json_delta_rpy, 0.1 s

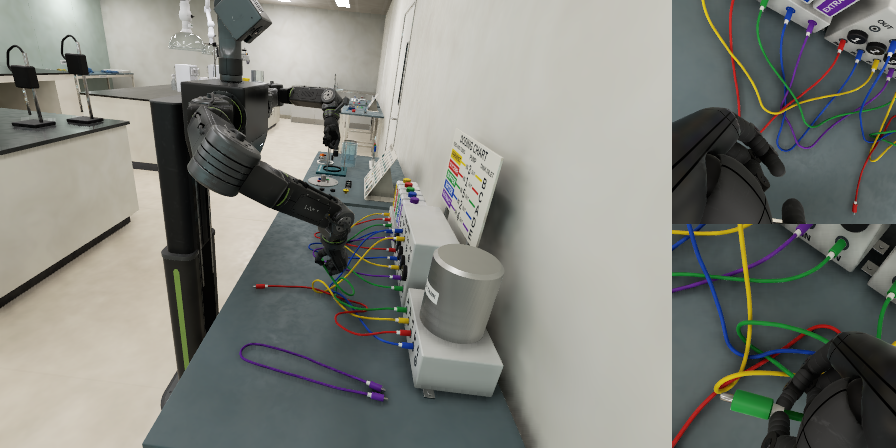R 367 -248 131, -58 26 -77, 81 18 -56, 0, tips 15 31 91, 16 45 92, 6 38 53, -9 36 47, -18 35 43. L 328 246 366, -26 -91 -32, -43 -18 88, 11, tips 14 -23 91, 14 -56 92, 6 -37 62, -9 -33 55, -18 -33 50. Base. Camera 407 -1061 628, -2 91 -41, 99 6 9

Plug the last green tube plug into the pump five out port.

{"right": {"position": {"x": 4.7, "y": 2.7, "z": 1.0}, "rotation": {"roll": -0.2, "pitch": 1.0, "yaw": -4.2}}, "left": {"grip": 0.15}}
